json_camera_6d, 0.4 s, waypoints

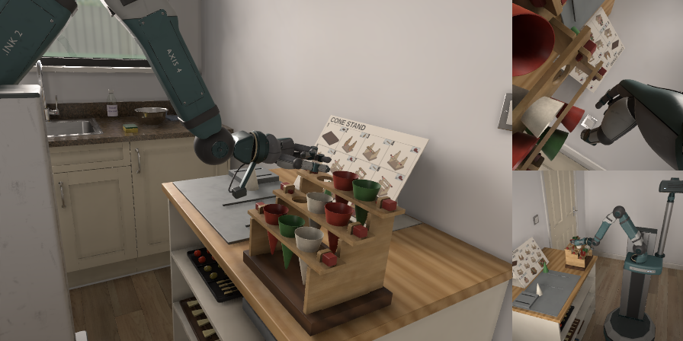R 142 -15 763, 95 26 -16, 24 -30 92, 33, tips 15 14 124, 15 80 125, 7 43 74. Base. Camera 473, 4 -95 -31
{"arm": {"position": [0.142, -0.015, 0.763], "rotation": [-0.189, 0.919, 0.345, 0.235, -0.299, 0.925], "gripper": 0.033, "thumb": [0.015, 0.014, 0.124], "index": [0.015, 0.080, 0.125], "middle": [0.007, 0.043, 0.074]}, "base": [0.000, 0.000, 0.000]}

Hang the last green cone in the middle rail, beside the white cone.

{"arm": {"position": [0.142, -0.015, 0.763], "rotation": [-0.189, 0.919, 0.345, 0.234, -0.299, 0.925], "gripper": 0.033, "thumb": [0.016, 0.014, 0.124], "index": [0.015, 0.080, 0.125], "middle": [0.007, 0.043, 0.074]}, "base": [0.048, 0.000, 0.000]}
